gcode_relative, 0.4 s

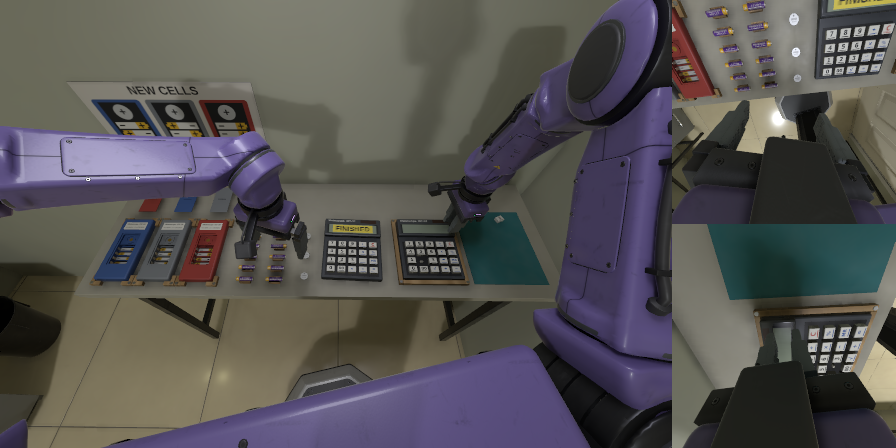R 449 -400 62, 1 0 -100, -100 8 -1, 23. L 409 43 182, 0 0 -100, -50 -87 0, 94. Base. Camera 121 -16 648, 55 -12 -83, -21 -98 0

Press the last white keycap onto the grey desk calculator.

T1 G91 G1 X8.1 Y-84.1 Z0.1 A-0.1 B0.4 C7.4 S22.7
